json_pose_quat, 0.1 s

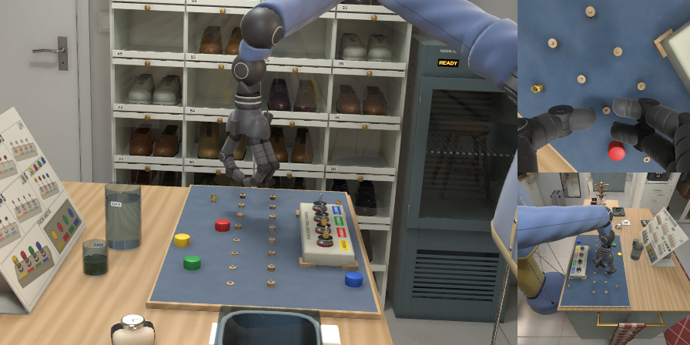R 701 -271 89, -2 1 -100, -80 60 2, 17, tips 0 -20 158, 15 19 160, -15 19 160. Camera 563 1376 610, 6 -96 -29, -100 -8 4
{"arm": {"position": [0.701, -0.271, 0.089], "rotation": [0.005, 0.446, -0.895, -0.007], "gripper": 0.017, "thumb": [0.000, -0.020, 0.158], "index": [0.015, 0.019, 0.160], "middle": [-0.015, 0.019, 0.160]}}

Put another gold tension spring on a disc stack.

{"arm": {"position": [0.741, -0.306, 0.077], "rotation": [0.002, 0.445, -0.895, -0.002], "gripper": 0.016}}
